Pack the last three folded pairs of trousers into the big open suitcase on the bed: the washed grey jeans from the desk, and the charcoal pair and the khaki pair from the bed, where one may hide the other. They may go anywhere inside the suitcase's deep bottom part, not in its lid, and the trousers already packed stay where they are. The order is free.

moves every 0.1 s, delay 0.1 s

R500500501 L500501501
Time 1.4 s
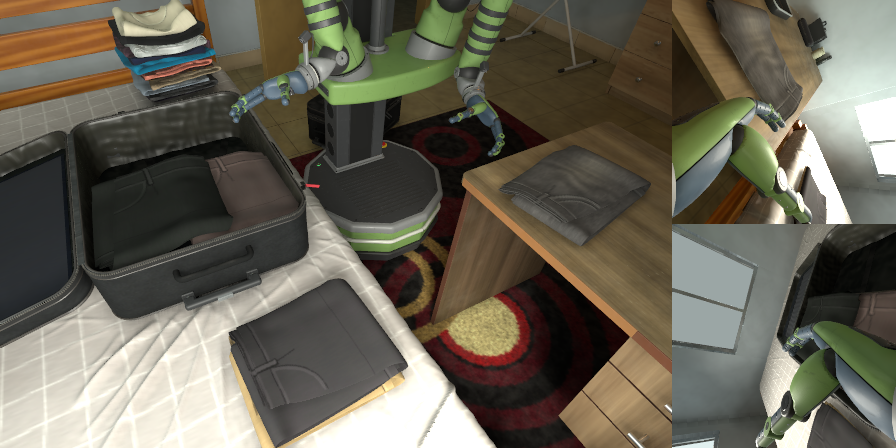C545 R459624467473499404411539525118t515472641i523610644m506610644e476535549 L594666503448511415420458543118t515527641i523390644m506390644e613560570

hold
Re505497504
Re510496504
Re512496504 L501500501
R501501502e512496504
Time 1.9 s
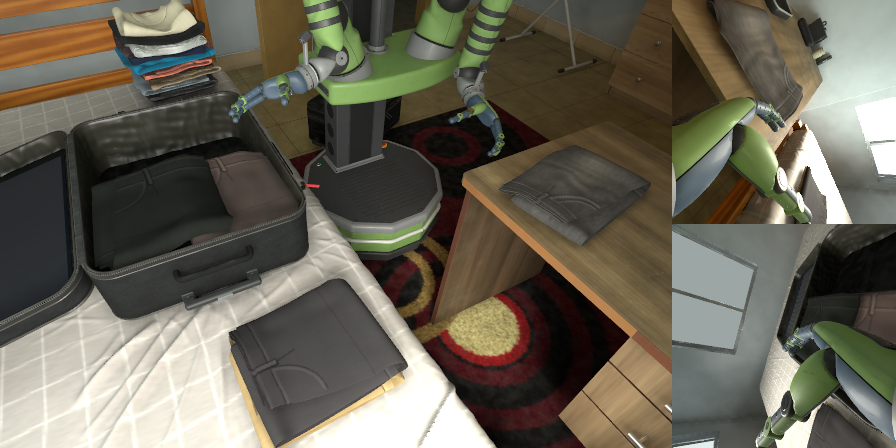C545 R459624466473499404411539525118t515472641i523610644m506610644e479534549 L594666503449512415420457543118t515527641i523390644m506390644e613560570

Re512496504
Re513496504
Re513496505
Re514496505
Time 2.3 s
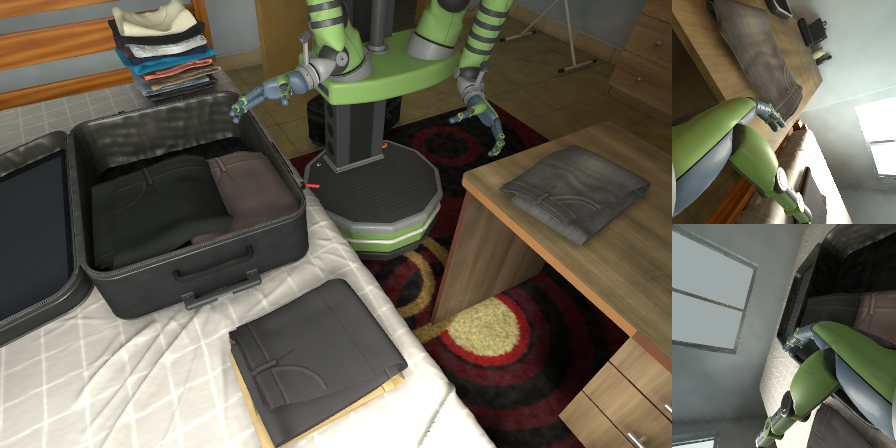C545 R459624467473499404411539525118t515472641i523610644m506610644e484533550 L594666503449511415420458543118t515527641i523390644m506390644e613560570

Re516497505
Re518497505
Re520497505
Re521497505
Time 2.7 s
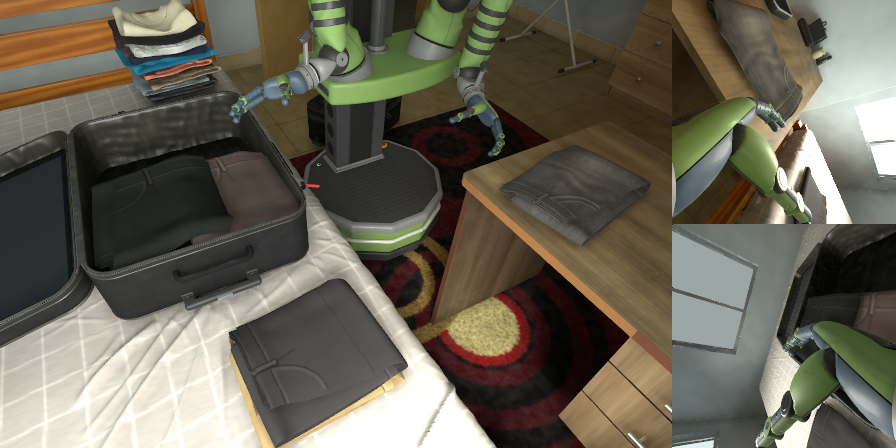C545 R459624467473499404411539525118t515472641i523610644m506610644e492532550 L594666503449511415420457543118t515527641i523390644m506390644e613560570

Re523498505
Re526498505
Re529499505
Re532501505
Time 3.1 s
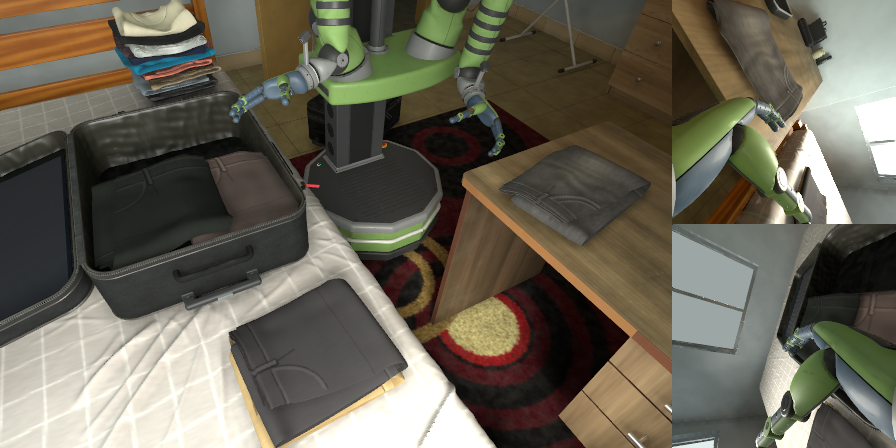C545 R459624467473499404411539525118t515472641i523610644m506610644e502532551 L594666503449512415420457543118t515527641i523390644m506390644e613560570

Re534502505
Re536504505
Re539506505
Re541508506
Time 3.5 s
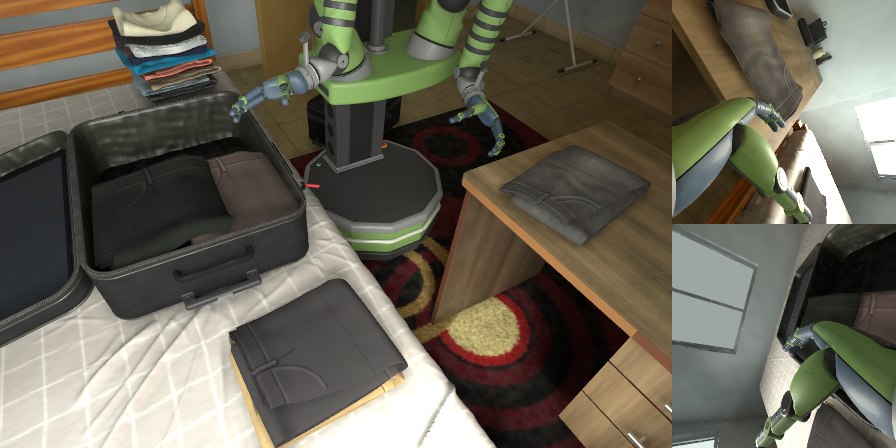C545 R459624467473499404411539525118t515472641i523610644m506610644e516534551 L594666503449511415420457543118t515527641i523390644m506390644e613560570

Re541511506
Re541513506
Rt500501500e542515505
R502503498502499501500t500505502i500494500m500494500e535514503 L507498501500499500500
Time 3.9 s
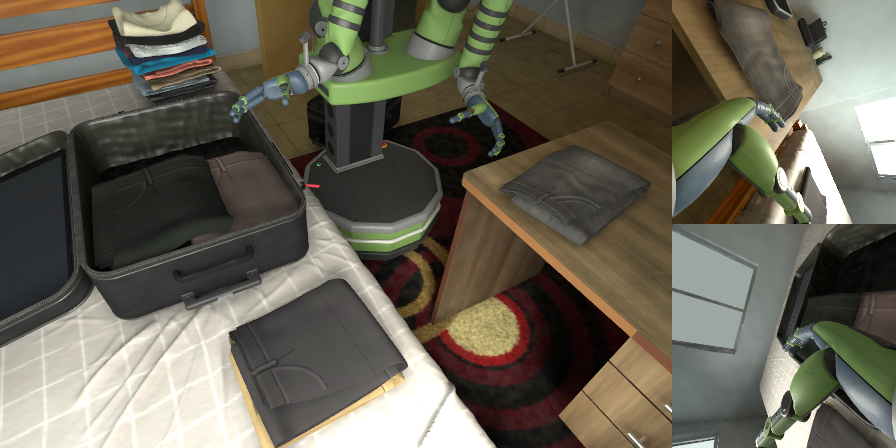C545 R459624467473499404411539525118t515472641i523610644m506610644e532539552 L594666503449511415420457543118t515527641i523390644m506390644e613560570

R506508494505498502500t500511502i500488500m500488500 L518494501500496500500
R511514489510496504500t500512504i500488500m500488500 L533488502500493500500
R516519484514493506500t500512501i500488500m500488500 L545483502500491500500
R519522480516492508500t500509500i500489500m500489500 L554479502500489500500e522478527
